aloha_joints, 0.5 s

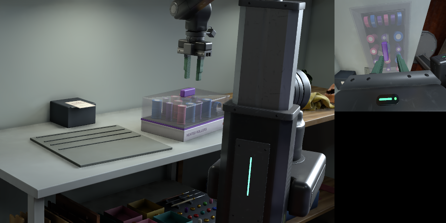R joints -58 30 88 0 61 72, 360 362 193, 0 0 -100, -24 -97 0, 37. Torso joints 417. Base. Camera -1404 -274 514, 90 37 -23, 39 -92 6
[-1.015, 0.527, 1.544, 0.004, 1.071, 1.253, 0.33, 0.417, 0.000, 0.000, 0.000]

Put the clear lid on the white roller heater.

[-0.988, 0.343, 1.670, 0.003, 1.134, 1.227, 0.33, 0.417, 0.000, 0.000, 0.000]
